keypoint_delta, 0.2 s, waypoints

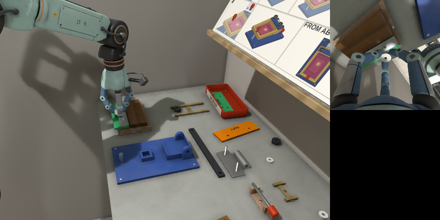R -148 458 729, 0 100 0, -72 0 -70, 20, tips 0 -15 146, 16 10 146, -17 10 146. Base. Camera 523, 0 53 85, 100 0 0

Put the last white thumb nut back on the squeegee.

R504502499490500490510500510t500513494i484491492m515491492 B500500500
